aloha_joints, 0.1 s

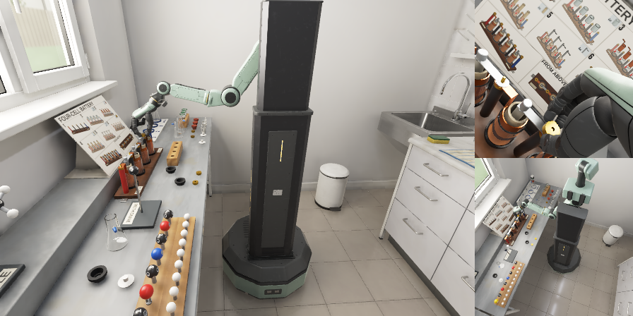R joints -88 28 74 13 -65 -20, 48 691 163, -1 5 -100, -28 96 5, 18, tips 20 39 148, 31 75 150, 8 77 149, -13 49 76. Torso joints 774. Base. Camera -1231 273 627, 90 -6 -44, -6 -100 1
[-1.529, 0.495, 1.294, 0.229, -1.126, -0.357, 0.16, 0.020, 0.039, 0.148, 0.031, 0.075, 0.150, 0.008, 0.077, 0.149, -0.013, 0.049, 0.076, 0.774, 0.000, 0.000, 0.000]

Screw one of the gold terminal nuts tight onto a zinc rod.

[-1.538, 0.488, 1.307, 0.192, -1.122, -0.300, 0.03, 0.022, 0.057, 0.142, 0.029, 0.065, 0.147, 0.008, 0.066, 0.145, -0.013, 0.049, 0.073, 0.774, 0.000, 0.000, 0.000]
